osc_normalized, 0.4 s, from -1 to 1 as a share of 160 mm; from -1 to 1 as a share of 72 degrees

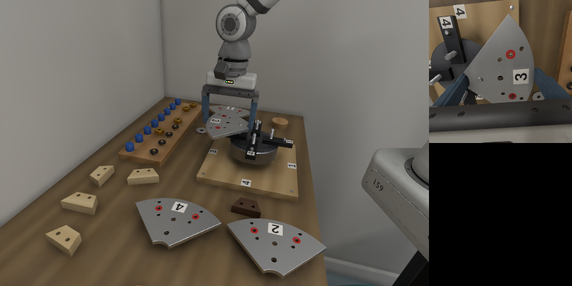R 476 -228 117, 0 1 -100, 95 -32 -1, 105. Base. Camera 575 338 388, -10 -86 -51, -99 9 6

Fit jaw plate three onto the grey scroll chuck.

[-0.004, 0.003, -0.063, -0.003, 0.002, 0.001, -0.73, 0.000, 0.000, 0.000]
